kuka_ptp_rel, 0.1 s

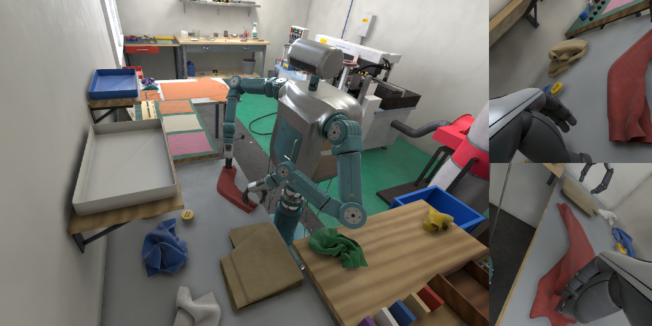R joints 80 63 -124 115 60 -14 -3, 339 -219 20, 0 0 -100, 41 91 0, 0, tips 16 40 124, 21 54 126, 5 51 125. L joints 16 46 -39 139 22 -78 36, 355 166 113, 0 0 -100, -92 39 0, 45, tips 15 -17 124, 21 -77 126, 4 -77 125. Torso joints 357. Base. Camera 721 806 860, -34 -73 -59, -92 37 7

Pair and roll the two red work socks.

R: PTP_REL {A1 0.23, A2 0.10, A3 -0.21, A4 0.06, A5 0.27, A6 0.06, A7 -0.25}
R: GRIP(39.0)
R: SET_thumb({thumb_x 0.1, thumb_y -2.5, thumb_z -0.8})
R: SET_index({index_x -0.2, index_y 1.3, index_z 0.0})
L: GRIP(45.0)
